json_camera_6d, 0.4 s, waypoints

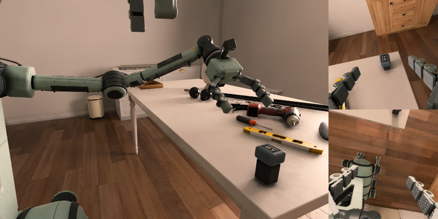R -22 -117 259, 2 96 29, 37 26 -89, 116. L 208 -5 443, 30 77 -56, -93 12 -34, 116. Camera 286, -2 -96 -29
{"right": {"position": [-0.022, -0.117, 0.259], "rotation": [0.930, -0.126, 0.345, 0.367, 0.262, -0.893], "gripper": 0.116}, "left": {"position": [0.208, -0.005, 0.443], "rotation": [0.193, -0.622, -0.759, -0.933, 0.122, -0.338], "gripper": 0.116}}

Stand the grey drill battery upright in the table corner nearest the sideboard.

{"done": true}
